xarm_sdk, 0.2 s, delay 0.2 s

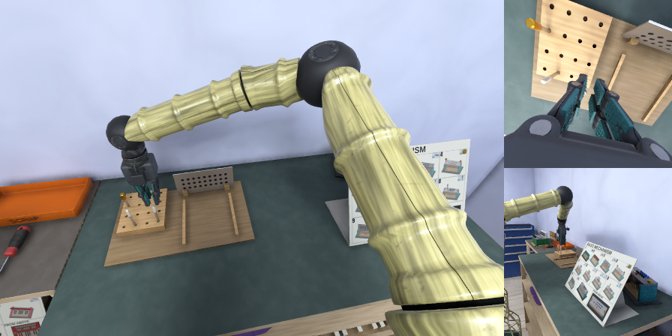R 668 256 140, 0 0 -100, 12 -99 0, 15. Base. Head -5 41. Camera 134 -8 694, 75 -7 -65, -9 -100 0
arm.set_servo_cartesian([667.8, 256.4, 140.2, 180.0, -0.2, 6.7])
arm.set_gripper_position(115)
base.move(0.0, 0.0, 0.0)
head.move(-5.2, 40.8)

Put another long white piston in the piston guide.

arm.set_servo_cartesian([667.1, 259.1, 124.5, 180.0, -0.2, 6.7])
